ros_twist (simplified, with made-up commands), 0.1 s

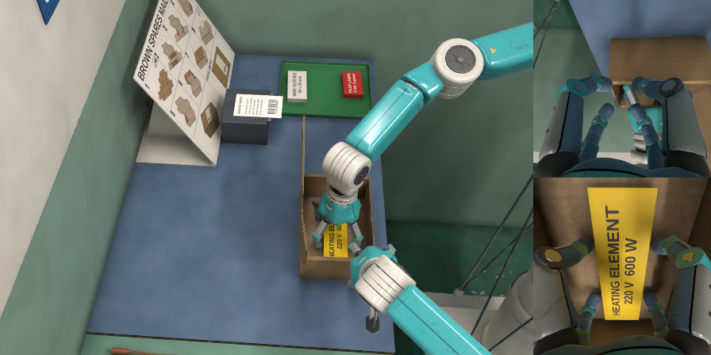R 546 25 798, 0 0 -100, -72 70 0, 84, tips 0 -49 123, 49 0 123, 0 49 123, -49 0 123. L 493 153 884, -1 -64 -77, 71 53 -46, 34, tips 0 24 123, 24 0 123, 0 -23 123, -23 0 123. Base. Camera 641 736 1821, 5 -64 -77, -100 -7 0

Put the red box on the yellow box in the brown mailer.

right_twist: {linear: {x: 0.000, y: -0.006, z: 0.179}, angular: {x: 0.00, y: 0.00, z: 0.00}}
right_gripper: {position: 0.085}
right_thumb: {thumb_x: 0.000, thumb_y: -0.011, thumb_z: 0.000}
right_index: {index_x: 0.000, index_y: 0.000, index_z: 0.000}
right_middle: {middle_x: 0.000, middle_y: 0.000, middle_z: 0.000}
right_ring: {ring_x: 0.000, ring_y: 0.000, ring_z: 0.000}
left_twist: {linear: {x: 0.000, y: 0.000, z: 0.000}, angular: {x: 0.00, y: 0.00, z: 0.00}}
left_gripper: {position: 0.033}
left_thumb: {thumb_x: 0.000, thumb_y: 0.000, thumb_z: 0.000}
left_index: {index_x: 0.000, index_y: 0.000, index_z: 0.000}
left_middle: {middle_x: 0.000, middle_y: 0.000, middle_z: 0.000}
left_ring: {ring_x: 0.000, ring_y: 0.000, ring_z: 0.000}
cmd_vel: {linear: {x: 0.000, y: 0.000}, angular: {z: 0.00}}
